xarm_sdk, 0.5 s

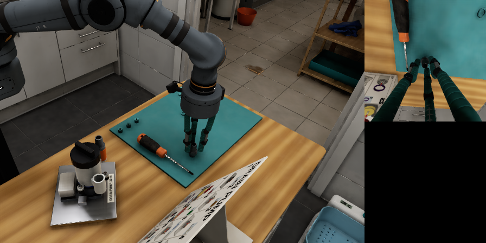R 527 451 52, 0 0 -100, -77 64 0, 29. Base. Camera 878 -61 672, -47 59 -65, 74 67 8
arm.set_servo_cartesian([526.8, 451.2, 52.1, -179.9, 0.1, -129.5])
arm.set_gripper_position(194)
base.move(0.0, 0.0, 0.0)

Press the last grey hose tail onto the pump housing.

arm.set_servo_cartesian([526.9, 451.5, 49.4, -179.9, 0.2, -129.5])
arm.set_gripper_position(88)
